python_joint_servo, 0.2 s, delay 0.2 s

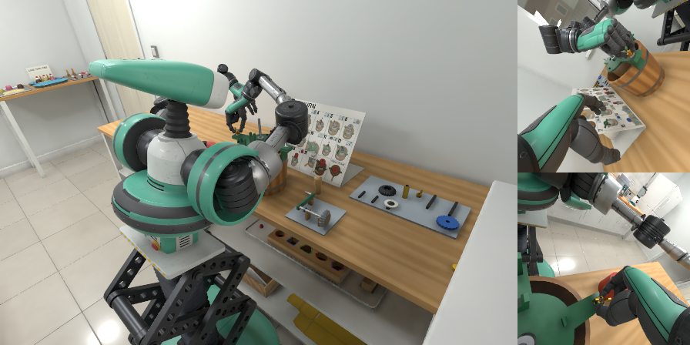R joints 114 -4 -84 59 131 -85 -67, 446 175 220, -2 1 -100, -68 73 2, 4, tips 15 33 124, 16 60 125, 6 45 63, -10 42 56, -22 42 51. L joints 108 46 -78 48 135 -95 -100, 628 284 223, 23 -29 -93, 27 94 -23, 76, tips 16 -1 124, 24 -93 126, 6 -92 125, -10 -40 66, -21 -39 60. Torso joints 154. Base. Camera -267 -662 669, 60 61 -52, 68 -73 -9
right.servo_j([1.996, -0.071, -1.468, 1.031, 2.294, -1.486, -1.168])
right.gripper.move(0.004)
right.move_thumb(0.015, 0.033, 0.124)
right.move_index(0.016, 0.060, 0.125)
right.move_middle(0.006, 0.045, 0.063)
right.move_ring(-0.010, 0.042, 0.056)
right.move_little(-0.022, 0.042, 0.051)
left.servo_j([1.876, 0.808, -1.363, 0.839, 2.356, -1.657, -1.752])
left.gripper.move(0.076)
left.move_thumb(0.016, -0.001, 0.124)
left.move_index(0.024, -0.093, 0.126)
left.move_middle(0.006, -0.092, 0.125)
left.move_ring(-0.010, -0.040, 0.066)
left.move_little(-0.021, -0.039, 0.060)
torso.move(0.154)
base.move(0.000, 0.000, 0.000)

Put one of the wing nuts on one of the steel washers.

right.servo_j([1.996, -0.072, -1.468, 1.030, 2.294, -1.485, -1.168])
right.gripper.move(0.014)
right.move_thumb(0.015, 0.025, 0.124)
right.move_index(0.015, 0.068, 0.125)
right.move_middle(0.006, 0.045, 0.065)
right.move_ring(-0.010, 0.042, 0.057)
right.move_little(-0.021, 0.041, 0.052)
left.move_thumb(0.016, -0.001, 0.125)
left.move_middle(0.006, -0.093, 0.125)
